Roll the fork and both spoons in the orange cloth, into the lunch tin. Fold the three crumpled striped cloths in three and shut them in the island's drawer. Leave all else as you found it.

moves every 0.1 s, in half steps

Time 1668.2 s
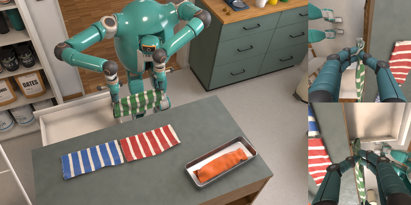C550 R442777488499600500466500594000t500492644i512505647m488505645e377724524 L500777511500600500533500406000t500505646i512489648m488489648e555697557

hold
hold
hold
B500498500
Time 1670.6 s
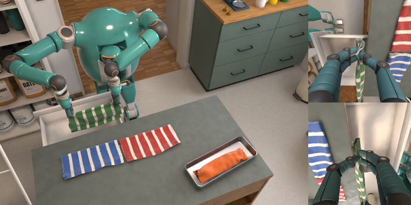C550 R384777463499600500467500594000t500492644i512505647m488505645e321724500 L442777485500600500533500406000t500505646i512489648m488489648e499698532

B502467500
B502469499
B502471499
B502474500
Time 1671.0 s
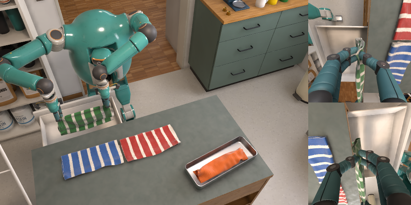C550 R372777458499600500467500594000t500492644i512505647m488505645e308724495 L430778480500600500533500405000t500505646i512489648m488489648e486698527

B501477500
B501480500
B501483500
B501486500
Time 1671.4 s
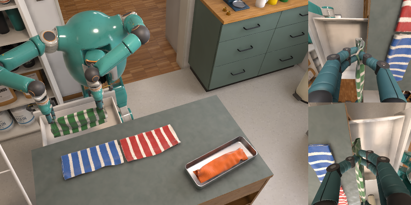C550 R364777454500600500467500594000t500492644i512505647m488505645e300724491 L422777477500600500533500405000t500505646i512489648m488489648e478697523

B501490500
B500494500
hold
hold
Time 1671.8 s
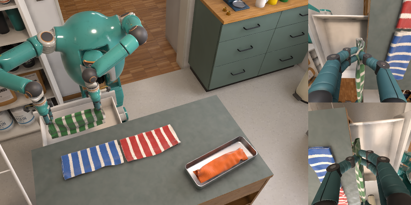C550 R362777454499600500467500594000t500492644i512505647m488505645e297724490 L420777476500600500533500405000t500505646i512489648m488489648e475697522

hold
hold
hold
hold
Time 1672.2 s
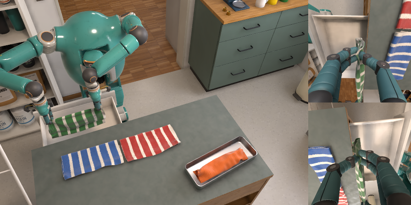C550 R362777454499600500467500594000t500492644i512505647m488505645e297724490 L420778476500600500533500405000t500505646i512489648m488489648e475698522

hold
hold
R500500500 L500500500
hold
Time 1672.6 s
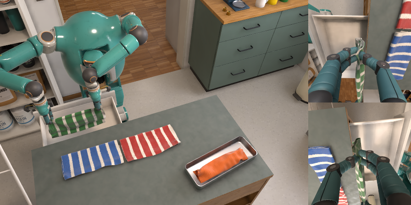C550 R362777454499600500467500594000t500492644i512505647m488505645e297724490 L420777476500600500533500406000t500505646i512489648m488489648e475698522

hold
hold
hold
R502528498 L500526498498500500500
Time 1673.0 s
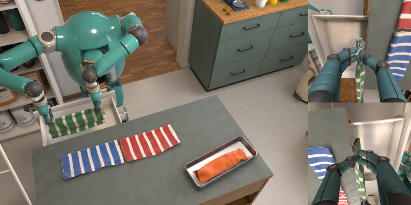C550 R362777454499600500467500594000t500492644i512505647m488505645e297724490 L420778476500600500533500406000t500505646i512489648m488489648e475698522

R501556496498500498500 L501554496498500498500
R501566496496500499500 L501564496498500498500
R502558498496500499500 L499556496496500499500
R502556500496500499500 L500556500
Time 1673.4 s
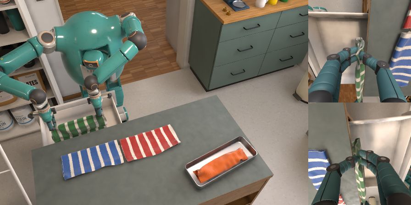C550 R363791453500600498467502594000t500492644i512505647m488505645e297730490 L420791475501600498533498406000t500505646i512489648m488489648e474703520

R500554500495500497500 L500554502496500499500
R500554500 L500554500
R500554500496500499500 L500552500496500499500
R500552502 L500550502
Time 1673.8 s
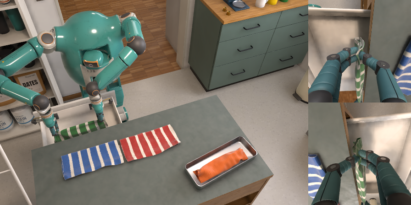C550 R363803453501600495467505594000t500492644i512505647m488505645e296735491 L420803475502600495533495406000t500505646i512489648m488489648e472709518

R498546502498500498500 L500546502496500499500
R498538502496500499500 L500540502
R497532505 L497534505498500500500
R498526509498500498500 L498526509
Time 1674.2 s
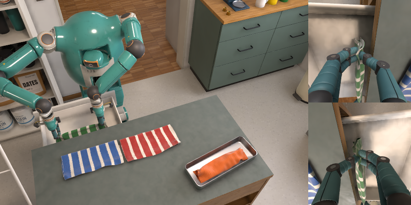C550 R363811453502600493467507594000t500492644i512505647m488505645e296739491 L420811475502600493533493406000t500505646i512489648m488489648e471714516

R496524511 L496522513498500498500
R494522513498500498500 L496520513
R495522515 L495522515498500500500
R493522518498500500500 L495524517498500500500
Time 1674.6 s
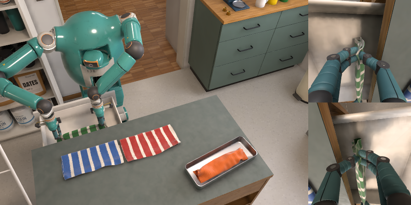C550 R362816457503600492467509594000t500492644i512505647m488505645e294741493 L419816479503600492533491406000t500505646i512489648m488489648e470715516

R494520520 L494522520
R492520522498502498500 L492520522498500498500
R492522522 L494522522
R492522520 L494520522
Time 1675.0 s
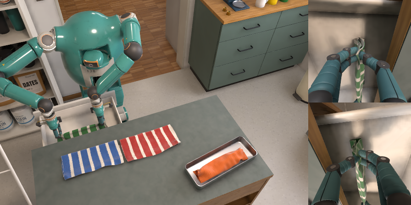C550 R360821461504599490467510594000t500492644i512505647m488505645e292742495 L417821483503599490533490406000t500505646i512489648m488489648e468716516

R492520520 L492520522
R492520522 L494520520e485502499
R492522522 L494522522
R492520522 L492520522
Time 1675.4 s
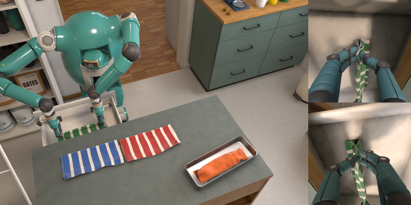C550 R358826466504599490467510594000t500492644i512505647m488505645e290743497 L415825488503599490533490406000t500505646i512489648m488489648e465717515

R492520522e495500505 L492520522
R494520522 L494520522
R492520520 L494520522
R492520522 L492520522
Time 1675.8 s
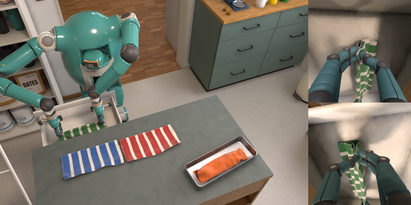C550 R357830470504599490467510594000t500492644i512505647m488505645e289744498 L414830492503599490533490406000t500505646i512489648m488489648e463720515

R492518522 L494518522
R492518522 L494520522
R492520520 L494520522
R492520520 L492520522
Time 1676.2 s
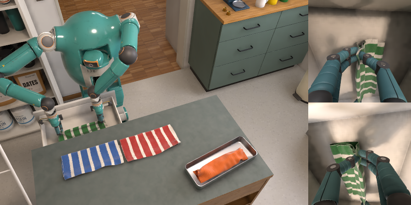C550 R355834475504599490467510594000t500492644i512505647m488505645e287745500 L412834497503599490533490406000t500505646i512489648m488489648e461722514

R494518522 L494518522
R492516520 L494516522
R494516520 L494516520
R494516520 L493516518
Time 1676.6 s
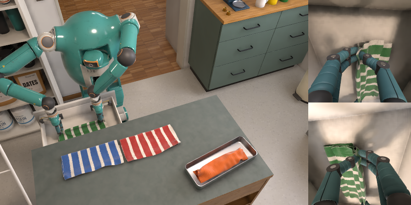C550 R354838480504599490467510594000t500492644i512505647m488505645e286747502 L411838502503599490533490406000t500505646i512489648m488489648e459724514

R493514518 L495514517
R493512516 L495512517
R493510516502500502500 L495510517502500502500
R494508513 L495510515
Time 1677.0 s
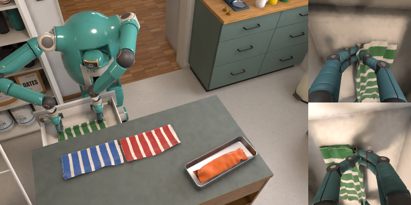C550 R352841483503600491467509594000t500492644i512505647m488505645e285748503 L409841505503600491533491406000t500505646i512489648m488489648e458727514

R496508513 L496508513
R498506509 L498504509502500500500
hold
hold
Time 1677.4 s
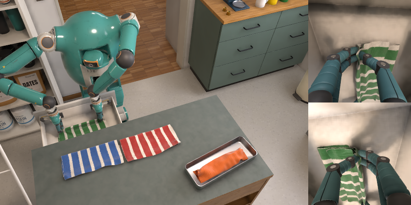C550 R352842485503600491467509594000t500492644i512505647m488505645e285749503 L409841507503600492533492406000t500505646i512489648m488489648e457728514

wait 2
R497500505502500502500t500520488i500483490m500485492 L499502504t500476485i500523489m500521490
R495500507504500501500t500508495i500495496m500496497 L498502509502500500500t500490493i500512494m500511495
R496500509504500501500t500494500i500508499m500508500 L496500509502500502500t500507498i500498498m500498498
R496500509t500489501i500513500m500512501 L496500509502500502500t500513500i500493499m500493499
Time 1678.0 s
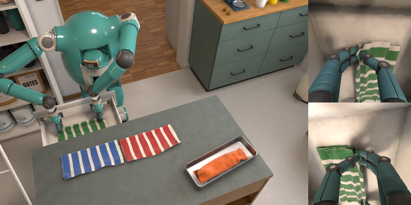C550 R351842486502600494467507594000t500492643i512506646m488507645e285748503 L408842508502600493533493406001t500507645i512489647m488489647e457728514

R498500509502498502500t500487502i500514501m500514502 L498500509502500502500t500514500i500491499m500492499
R498500509504498501500t500492501i500509501m500508501 L496500509504500501500i500493500
R498500509504500501500t500497501i500503501 L496500509t500504500i500498500
R498498509 L498498509502500502500t500499500m500499500e496496499
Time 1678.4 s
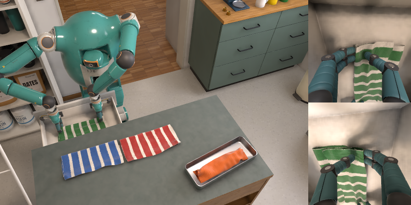C550 R350842488501600496466504594021t500480645i512519647m488518646e285748503 L407842510502600495533495406022t500520645i512481646m488482646e457728514

R498496511502500502500t500501500 L498498509502500502500t500499500
R496496511504500501500 L498496509t500499500
R498498509 L498496509504500499500
R497498507502500500500 L498496509504500501500
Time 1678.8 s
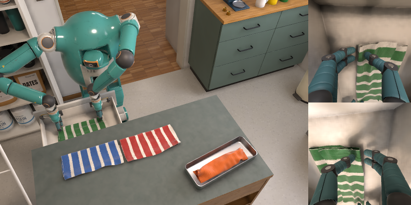C550 R350841490501600498466502594020t500481645i512518647m488518646e284747504 L407841512501600497533497406020t500519645i512482647m488481646e457727514

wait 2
R500500502
hold
R500498500
R500490500502500502500 L500492500
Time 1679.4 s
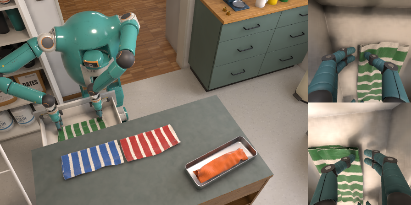C550 R349841491501600499466502594020t500481645i512518647m488518646e284747504 L407841513500600498533498406020t500519645i512482646m488481646e458727514

R500480502 L500482500502500500500
R502474500 L500474500
R502472498502500500500 L500472500502500500500
R503468495 L499468496
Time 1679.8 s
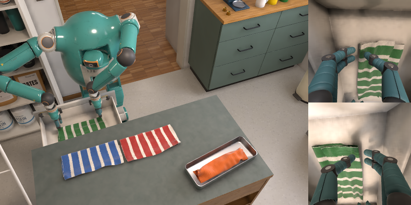C550 R350835491500600500466500594020t500481645i512518647m488518646e283743504 L407835513501600499533499406020t500519645i512482646m488481646e459722514

R502464491 L502464489
R505460485 L505460485
R507462482 L505460485
R504476489 L504474491
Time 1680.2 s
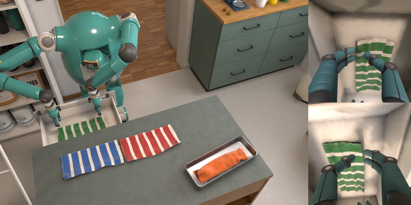C550 R351827488500600500466500594020t500481645i512518647m488518646e283739503 L408827510501600499533499406020t500519645i512482646m488481646e462718515

R502492498 L502492498
hold
hold
R508470486498500500500t500491500i500509499m500508500 L508470486498498500500t500509500i500491500m500491500
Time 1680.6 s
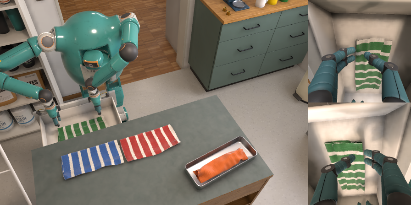C550 R351826488500600500466500594020t500481645i512518647m488519646e283738503 L408826509501600500533499406021t500519645i512482647m488481646e462717515

R515442475496500499500t500487500i500513499m500513500 L515442475t500513500i500487500m500488500
R522432467496500499500 L523432469498500500500e529448515
R528438464498502498500i500507500m500507500 L528438468498500500500
R535440461 L535440461498500500500
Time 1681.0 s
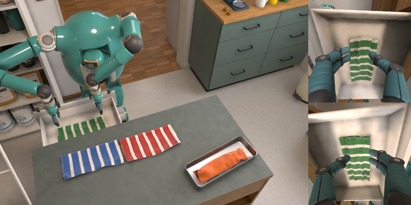C550 R356811480501600497467503594045t500468645i512530646m488531646e285733501 L413811502500600497534497406045t500532645i512470647m488470646e469707518

R545440457498500500500 L545440457
R560442452 L561442456
R572444451 L572444453
R581454454 L581454454
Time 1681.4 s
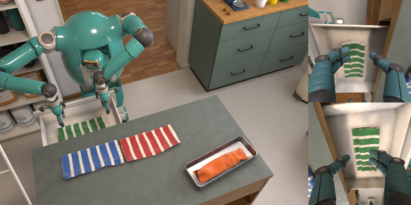C550 R370798470501600497467503594046t500468645i512531646m488531646e295734492 L427798492500600497534497406046t500532645i512469647m488470646e482701523

R583464455 L585464457
R586476459 L588478461
R588482462e587506455 L591486464
R593488466 L596490467
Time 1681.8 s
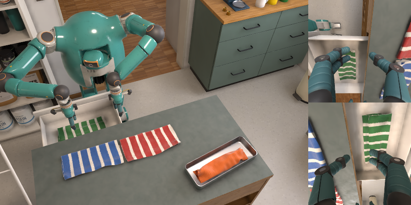C550 R389793462501600497467503594046t500468645i512531646m488531646e313737481 L447794484500600497534497406046t500532645i512469647m488470646e495700529

R600488468 L602490468
R605490472 L605492472
R605494474 L603494474e543506530
R601494474 L599494475e536506528
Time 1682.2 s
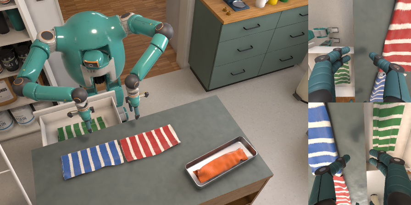C550 R412791455500600497467503594046t500468645i512531646m488531646e336738475 L470792478500600497534497406046t500532645i512469647m488470646e506702536

R595496475 L595496477e531510525
R587498477500500498500 L588500481
R579500479 L580500480
R573504480 L573504480
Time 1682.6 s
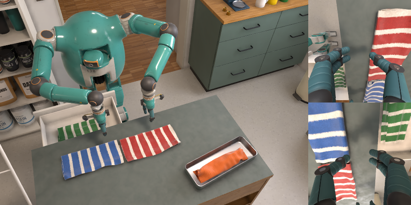C550 R431791451501600498467503594046t500468645i512531646m488531646e357737475 L489792474500600498534498406046t500532645i512469647m488470646e512705540

R568506481 L568506483
R564510484 L564508484
R562514484 L560512484
R560518484 L556516485498500498500
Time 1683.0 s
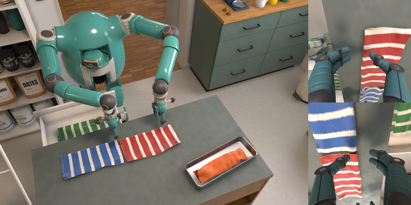C550 R446794447501600497467503594046t500468645i512531646m488531646e378737481 L504795470501600497534497406046t500532645i512469647m488470646e515711541

R554520485 L555520487
R550524486 L551520488
R544524487 L541520492
R525514493 L524512495
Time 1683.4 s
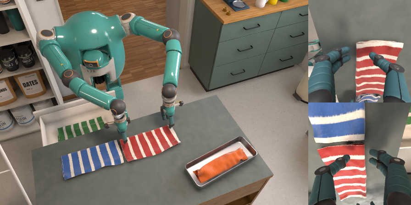C550 R455798445501600497467503594046t500468645i512531646m488531646e392737488 L513798468501600497534497406046t500532645i512469647m488470646e516715541

R507504497 L508504498
hold
hold
hold
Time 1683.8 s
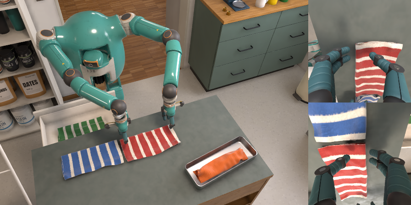C550 R455798444501600497467503594046t500468645i512531646m488531646e394737490 L513798468501600497534497406046t500532645i512469647m488470646e516716541

R498500498 L498500498 B500502500
R491500496 L491500496 B500504500
R485500495 L484500493 B500507501
R480500494 L480500492 B500510501
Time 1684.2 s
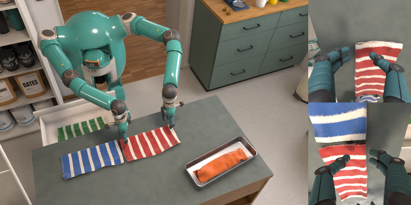C550 R455798444501600497467504594046t500468645i512531646m488531646e392738488 L513798468501600497534497406046t500532645i512469647m488470646e517716540

R476500492 L478500490 B500512501
R474500491 L476500490 B500514501
R471500489 L473500489 B500514501
R472498491 L471500489 B500514501
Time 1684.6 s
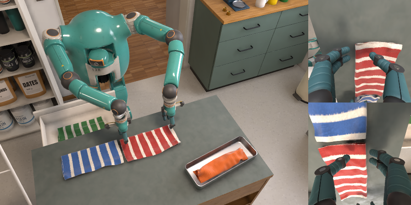C550 R455798444501600497466504594046t500468645i512531646m488531646e391739486 L513799468501600497534497406046t500532645i512469647m488470646e519716540

R472500491500502500500 L471500489500502500500 B500513501
R476500490 L476498490 B500512501
R480500492 L480500494 B500511501
R485500495 L485500495 B500508501
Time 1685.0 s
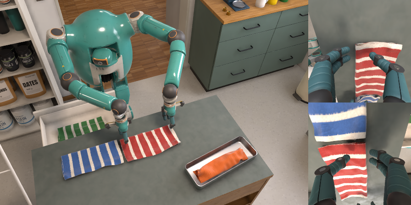C550 R456798444501600496467504594046t500468645i512531646m488531646e391739485 L514798468501600497534497406046t500532645i512469647m488470646e522716540

R489500496 L489500496 B500505500
R494500499
hold
hold
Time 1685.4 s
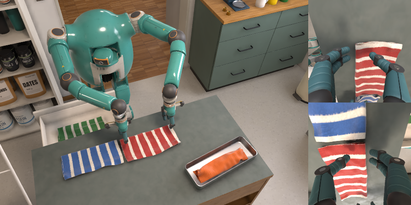C550 R455798444501600497467504594046t500468645i512531646m488531646e390740485 L513798468501600497534497406046t500532645i512469647m488470646e523716540

hold
hold
R500516498t500497500i500503500m500503500 L497514496
R497530496 L495528495
R498532498 L495532495
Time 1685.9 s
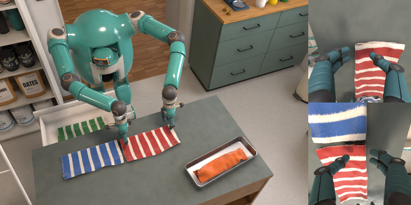C550 R455802444501600497467503594049t500466645i512532646m488533646e391741485 L513802468501600497534497406046t500532645i512469647m488470646e522718539

R498524498 L497524496500502500500
R498522500 L498522500
R500518500502500500500 L498520500500500500500
R500510500 L500510500
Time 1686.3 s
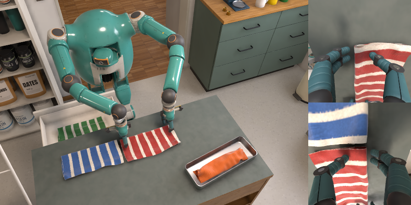C550 R455806444501600497467503594051t500465645i512533646m488534646e391744486 L512806467501600497533497406046t500532645i512469647m488470646e521721538

R500502500
hold
hold
L500502500
R500502500 L500504500
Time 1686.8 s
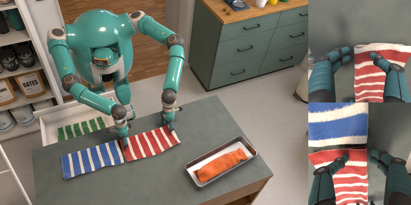C550 R455807444501600497467503594051t500465645i512533646m488534646e391744486 L512807467501600497533497406046t500532645i512469647m488470646e521721538

R500504500 L500506500
R500506500 L500506500
R500506500 L500506500
R500506500 L500506500
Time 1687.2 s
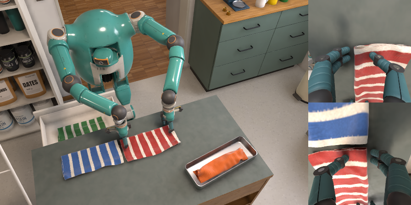C550 R455807444501600497467503594051t500465645i512533646m488534646e391744486 L512808467501600497533497406046t500532645i512469646m488470646e521722538

R500506500 L500506500
Lt500499500
Rt500499501 L500508498
Ri500501501 Li500500501m500500501
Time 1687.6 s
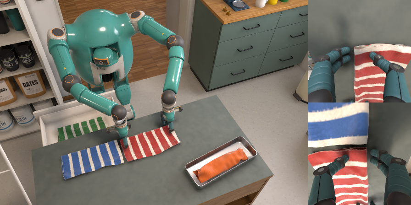C550 R455808444501600497467503594051t500465645i512533646m488534646e391744486 L512808467501600497533497406046t500532645i512469646m488469646e521722538

L500506500
Li500501501
Ri500502501
R500508498
Rt500499500
Rt500504500i500497500m500496500 Lt500496500i500504500m500504500
R501506496t500505500i500495500m500495500 L501506496t500495500i500505500m500505500
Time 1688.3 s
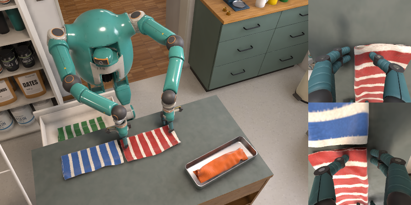C550 R455807444501600497467503594050t500466646i512533646m488533646e392744486 L512808467501600497533497406044t500531645i512470647m488470647e521722538

R503504493498498500500 L503506493498500498500t500495500
R503504493t500505500i500495500m500496500 L502504491t500495500i500505500m500505500
R502504491498500498500t500505500i500495500m500495500 L504504491t500495500
R502504489t500506500 L504504491496500499500t500495500i500505500
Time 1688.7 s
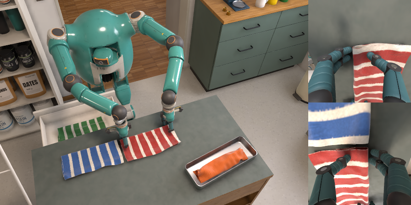C550 R455807443501600496466504594043t500470646i512534647m488528646e392744487 L512808467501600497533497406037t500525645i512474647m488469647e521722537

R502504489498500498500t500506500m500496501 L502504491t500495500i500505500m500501500
R504504489t500506500m500496501 L504506491t500495500i500505500
R504504489t500506500m500495500 L504506491498500498500t500495500i500505500
R504506489496500499500t500506500m500494500 L502506491t500495500i500505500m500501499
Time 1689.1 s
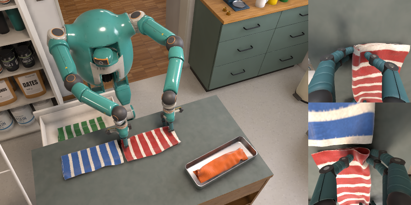C550 R455807442502600496467504594033t500477646i512533647m488523647e394744487 L513808465501600496533496406030t500519645i512479647m488466647e520723537

R502506491t500506500i500500499m500494500 L504506491496500499500t500495500i500505500m500501499
R502506491t500506500m500494500 L504506491t500495500i500505500m500501500
R504506489498500498500t500506500i500499500m500494500 L504506491t500495500i500506500m500501500
R504506489t500506499i500500501m500494499 L502506491498500498500t500495500i500506500m500501500
